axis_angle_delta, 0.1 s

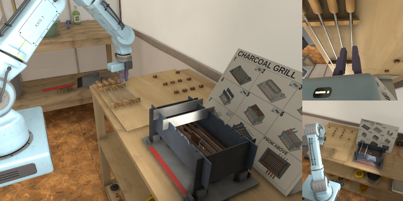R 554 241 72, 0 0 -100, 98 22 0, 15. Base. Camera 209 -739 510, 39 79 -47, 90 -44 1

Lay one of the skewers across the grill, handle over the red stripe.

position: 0.1 1.1 -0.3; rotation: 0.00 0.00 -1.00 7.5
base: 0.0 0.0 0.0
